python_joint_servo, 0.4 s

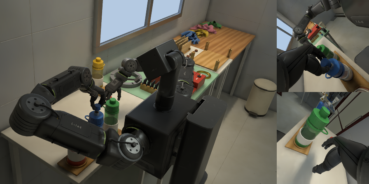R joints 98 77 -96 124 111 -58 -33, 403 -211 932, 0 0 -100, 26 96 0, 69, tips 12 -1 104, 20 80 105, 5 80 105, -8 34 55, -18 33 50. L joints 123 39 -101 123 128 -49 -19, 343 1 1040, 0 0 -100, 9 100 0, 23, tips 13 -22 104, 20 -57 105, 6 -58 105, -8 -36 47, -18 -35 43. Torso joints 634. Base. Camera -254 817 1736, 39 -77 -51, -85 -52 13
right.servo_j([1.713, 1.337, -1.676, 2.169, 1.942, -1.011, -0.569])
right.gripper.move(0.069)
right.move_thumb(0.012, -0.001, 0.104)
right.move_index(0.020, 0.080, 0.105)
right.move_middle(0.005, 0.080, 0.105)
right.move_ring(-0.008, 0.034, 0.055)
right.move_little(-0.018, 0.033, 0.050)
left.servo_j([2.141, 0.679, -1.761, 2.151, 2.233, -0.863, -0.335])
left.gripper.move(0.023)
left.move_thumb(0.013, -0.022, 0.104)
left.move_index(0.020, -0.057, 0.105)
left.move_middle(0.006, -0.058, 0.105)
left.move_ring(-0.008, -0.036, 0.047)
left.move_little(-0.018, -0.035, 0.043)
torso.move(0.634)
base.move(0.000, 0.000, 0.000)

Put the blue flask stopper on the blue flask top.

right.servo_j([1.729, 1.331, -1.662, 2.165, 1.955, -1.031, -0.557])
right.move_ring(-0.008, 0.034, 0.054)
right.move_little(-0.017, 0.033, 0.049)
left.servo_j([2.132, 0.687, -1.769, 2.160, 2.224, -0.858, -0.339])
left.gripper.move(0.008)
left.move_thumb(0.014, -0.037, 0.100)
left.move_index(0.019, -0.049, 0.103)
left.move_middle(0.005, -0.051, 0.103)
left.move_ring(-0.008, -0.035, 0.048)
